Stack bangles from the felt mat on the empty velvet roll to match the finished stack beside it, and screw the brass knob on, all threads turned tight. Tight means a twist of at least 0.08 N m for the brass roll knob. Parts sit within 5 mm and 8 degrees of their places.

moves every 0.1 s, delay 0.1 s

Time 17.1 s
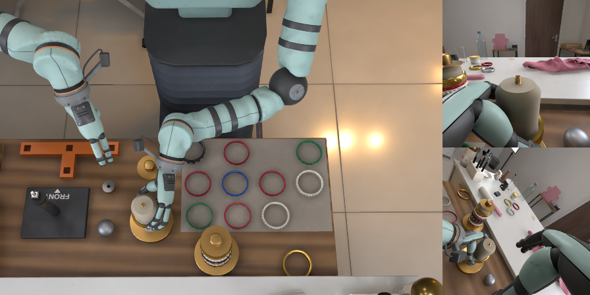C568 R437739353500600500535500406081t513490603i518589604m503590605e365698414 L454797330438570464459510590067t513500604i518422605m503418605e537769401

L501532502t500499500m500501500e494504505
L501520502t501500500m500500501e495502503
L501511502t500501500i500499500m500499500
Lt500502500i500498500m500498500
L500499501t500503500i500497500m500498500
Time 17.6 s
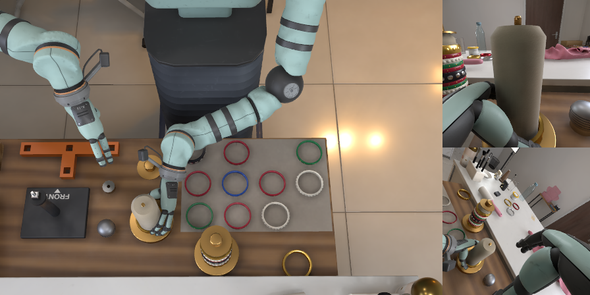C568 R437739353500600500535500406081t513490603i518589604m503590605e365698414 L454809330438570464459510590069t513500604i518421605m503417605e536771403

Lt500504500i500497500m500497500
Lt500508500i500492500m500494500
Lt500506500m500496500
Lt500503500i500495499m500499500
Lm500502500
hold
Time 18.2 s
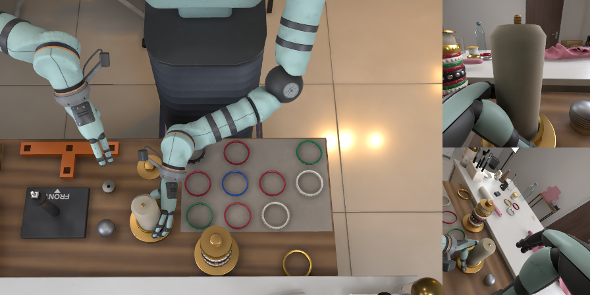C568 R437739353500600500535500406081t513490603i518589604m503590605e365698414 L454808330438570464459510590081t513508604i518411604m503413605e535771403

Li500501500m500501500
L505496503
L513491508i500502501
L523487512500499500500i500502501
L533484516e534510508
L540485516500497501500e538510511
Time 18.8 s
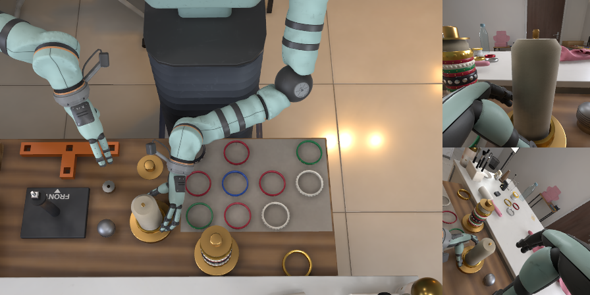C568 R437739353500600500535500406081t513490603i518589604m503590605e365698414 L463804335439570463458510590081t513508604i518413605m503413605e546775406

L545490513500493501500e535510515
L547495508499491501500e531509518
L548499505499490501500e529508519
L549501504500489501500e527507519
L548502505500488501500e525506520
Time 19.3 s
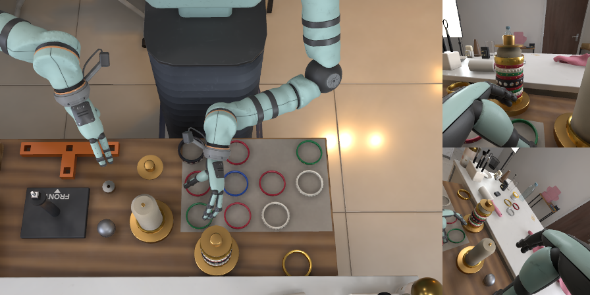C568 R437739353500600500535500406081t513490603i518589604m503590605e365698414 L486802339443569455445510583081t513508604i518413605m503413605e561779414

L547501505500488502500e523505520
L547501504500489501500e522503520
L541501503499490501500e519501517
L530500503499492501500
L518500502
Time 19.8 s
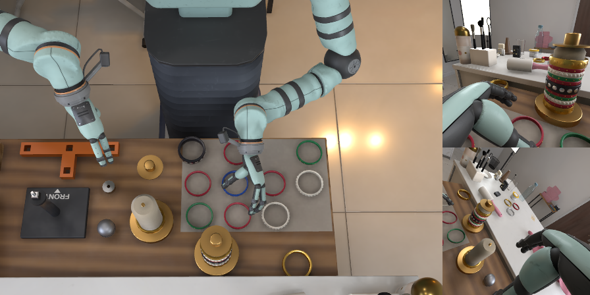C568 R437739353500600500535500406081t513490603i518589604m503590605e365698414 L511802341452567443429508570081t513508604i518413605m503413605e575781426

L507500501500498500500
hold
L500498501
hold
L498501497
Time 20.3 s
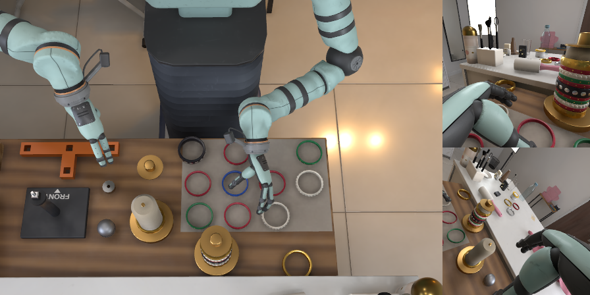C568 R437739353500600500535500406081t513490603i518589604m503590605e365698414 L513803341453567442428508569081t513508604i518413605m503413605e576781427

L492506489
L488513485
L488520486
L491520490
L496515496e490504501
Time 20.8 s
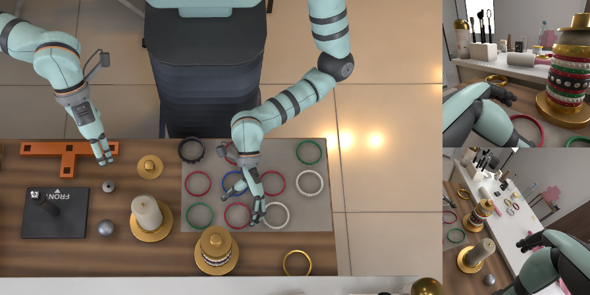C568 R437739353500600500535500406081t513490603i518589604m503590605e365698414 L508810334453567442428508569081t513508604i518413605m503413605e570781423

L500508501e494504504
R501498502 L501503502e498502502
Le499500500
hold
Lt500493501i500507501m500505500
hold
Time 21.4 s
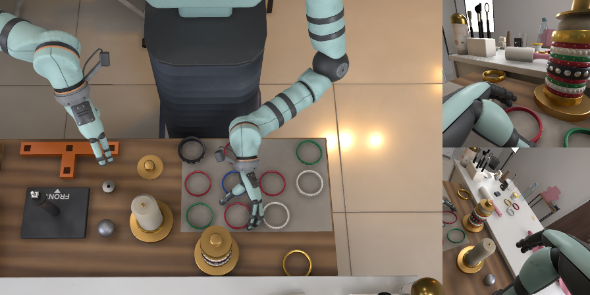C568 R437739353500600500535500406081t513490603i518589604m503590605e365698414 L508814334453567442428508569081t513508604i518414605m503413605e567783423

Lt500494500i500506500m500505500
Lt500497500i500503500m500505500
Lt500497500i500503500m500505500
Lm500505500
Lt500495500i500502500m500501500
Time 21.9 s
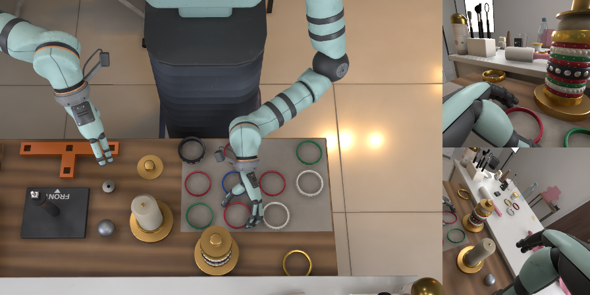C568 R437739353500600500535500406081t513490603i518589604m503590605e365698414 L508814334453567442428508569066t513500605i517422606m504420605e567783423

Lt500490500i500505500m500502500
Lt500486500i500508500m500504500
Lt500489500m500505500
Lt500490500i500506500m500508500
Lt499494500i500502500
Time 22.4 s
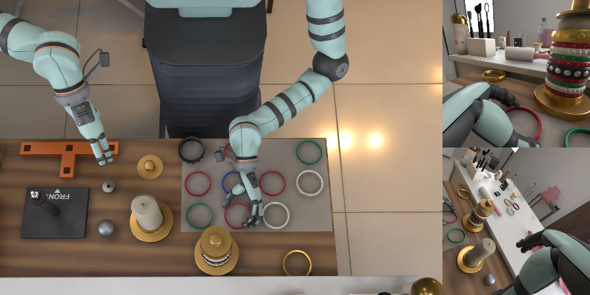C568 R437739353500600500535500406081t513490603i518589604m503590605e365698414 L507814334453567442428508569058t514495605i517430606m504418605e567783423

L500492501t499496500i500499500m500507500
L500482501500501500500t499497500i500497500
L495471502500502500500t499498500i500496500m500506500
L486461504500503500500t499498500e496498492
L476458506500506500500t499498500i500497500m500505500e491497488
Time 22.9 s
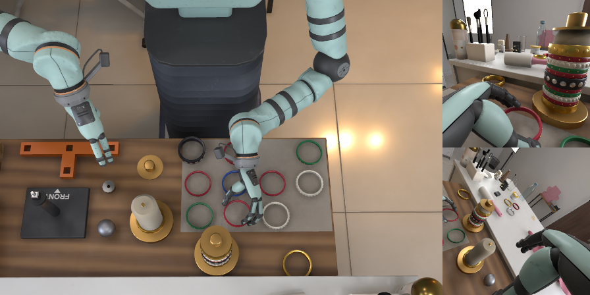C568 R437739353500600500535500406081t513490603i518589604m503590605e365698414 L505805334452567444429508570060t513497605i517429606m504419605e567782422

L469461506500508500500t500498500m500504500e486497487
L466462507499508500500e482496486
L465463508499508500500t500498500e480495484
L465464508500509500500e478494484
L465464508500509500500e476493484
